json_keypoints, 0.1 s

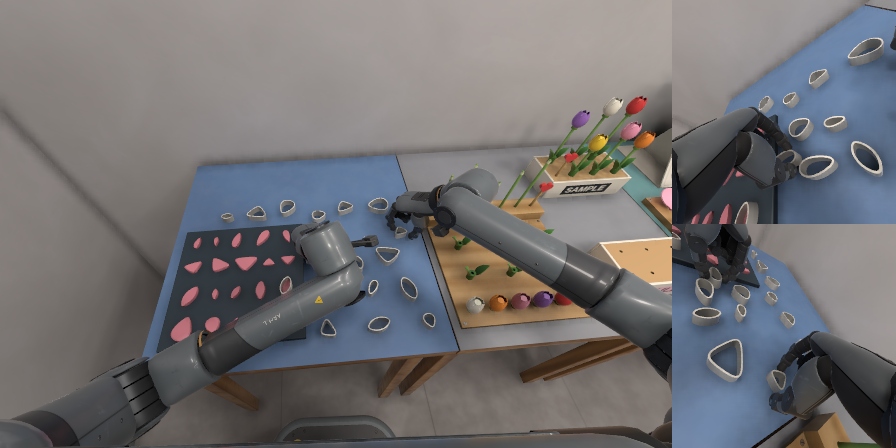R 568 -184 20, -1 0 -100, 70 72 0, 19, tips 16 22 123, 26 71 125, 6 44 75, -13 40 66. L 490 34 25, -1 2 -100, -92 -39 0, 7, tips 17 -30 124, 25 -63 124, 6 -44 65, -13 -42 58. Base. Head -2 52. Camera 125 -2 617, 61 -2 -79, -3 -100 0
{"right": {"points": [569.0, -183.8, 140.1, 554.7, -197.8, 20.2, 581.9, -170.0, 20.0], "thumb": [16.4, 21.9, 123.4], "index": [25.7, 70.8, 124.9], "middle": [5.6, 43.6, 74.6], "ring": [-13.1, 40.5, 66.4]}, "left": {"points": [491.9, 30.9, 145.1, 478.0, 28.4, 25.2, 502.6, 38.9, 25.1], "thumb": [16.8, -30.3, 123.7], "index": [25.0, -63.1, 124.4], "middle": [5.6, -44.1, 65.2], "ring": [-13.5, -42.5, 58.0]}, "base": [0.0, 0.0, 0.000], "head": [-0.030, 0.909]}

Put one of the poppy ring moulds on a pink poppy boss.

{"right": {"points": [569.1, -183.8, 140.3, 554.8, -197.8, 20.4, 581.9, -170.0, 20.2], "thumb": [16.5, 21.7, 123.4], "index": [26.2, 70.8, 124.9], "middle": [5.6, 44.1, 74.3], "ring": [-13.3, 40.0, 66.1]}, "left": {"points": [491.9, 30.8, 145.3, 481.1, 29.7, 25.4, 499.5, 37.5, 25.4], "thumb": [18.8, -37.3, 121.7], "index": [24.0, -57.5, 122.7], "middle": [5.6, -44.1, 65.1], "ring": [-13.4, -42.5, 57.9]}, "head": [-0.033, 0.908]}
